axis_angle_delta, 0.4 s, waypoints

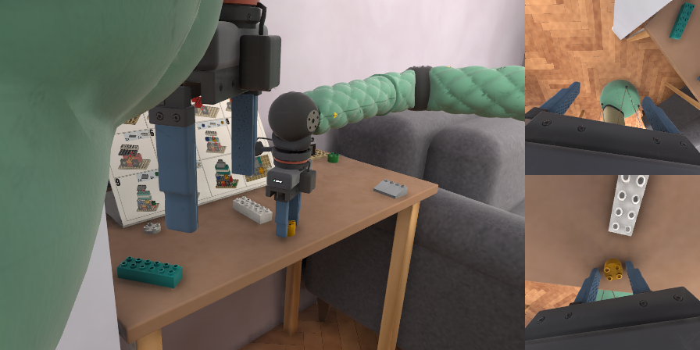R 606 70 759, 0 0 -100, 26 -97 0, 46. L 406 434 995, 0 0 -100, 41 -91 0, 110. Base. Camera 177 645 1113, 62 -71 -34, -75 -66 3

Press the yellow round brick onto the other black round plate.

right position: 0.0 -0.1 -0.1; gripper: 0.6
left position: 0.0 0.0 0.0
base: 0.0 0.0 0.0
